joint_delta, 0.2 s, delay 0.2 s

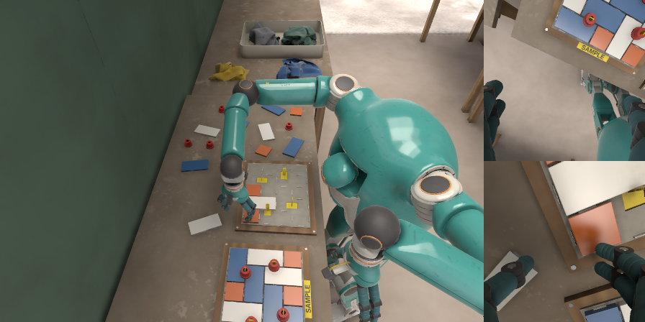R joints 96 43 -84 94 93 -80 -69, 470 -77 60, -1 -2 -100, -76 66 0, 66, tips 0 -42 145, 12 41 146, -12 41 147. L joints 83 101 -43 121 -62 105 -43, 322 346 284, 0 0 -100, 0 -100 0, 126, tips 0 75 145, 12 -74 147, -12 -74 147. Torso joints 475. Base. Camera 598 570 995, -16 -67 -72, -96 29 -5

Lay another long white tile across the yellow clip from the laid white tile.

R501477503390514494575501t500500500i500500500m500501500 L501501501500501501500500 B500500500
